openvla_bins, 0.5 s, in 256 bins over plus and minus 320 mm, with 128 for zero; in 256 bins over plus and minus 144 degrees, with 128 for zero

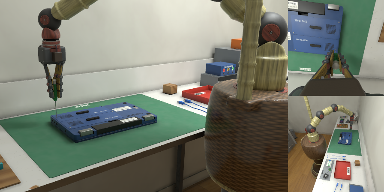R -351 -13 1179, -2 96 27, -70 18 -70, 13. Base. Camera 448, 2 -96 -27

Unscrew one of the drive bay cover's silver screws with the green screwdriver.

128 128 129 127 181 143 0 128 128 128
